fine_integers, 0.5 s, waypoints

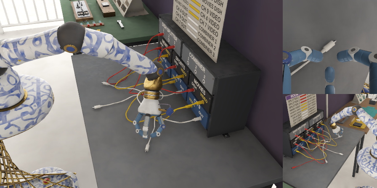R 548 -266 859, -27 -47 -84, -96 5 28, 28, tips 0 -22 133, 19 11 133, -19 11 133. Base. Camera 315 -970 1628, 23 76 -60, 96 -30 -1
54826,-26624,85902,18392,-18025,1942,2791,0,-2207,13259,1907,1128,13268,-1875,1077,13269,0,0,0

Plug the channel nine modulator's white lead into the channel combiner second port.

54227,-29154,82676,18185,-18155,1852,2762,0,-2166,13264,1910,1133,13262,-1871,1053,13271,10,-4,1
